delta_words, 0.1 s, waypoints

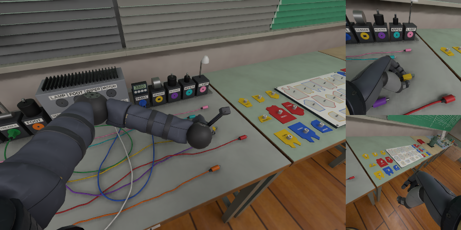R 488 206 144, -20 97 16, 64 0 77, 13, tips 15 27 125, 15 67 126, 7 43 74, -10 40 66, -22 39 60. L 155 482 437, 58 77 27, 42 0 -91, 8, tips 16 -30 124, 16 -62 126, 6 -44 74, -10 -40 66, -22 -39 59. Base. Head 20 43. Camera 1296, 0 68 74, 100 0 0

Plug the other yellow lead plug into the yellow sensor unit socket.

R away 1 close 1t499501499i499500500m500500500r500500500l500500500 L down 2 away 1 ccw 1 close 6t499497500i500506500m500500500r500499499l501500499 B500500500
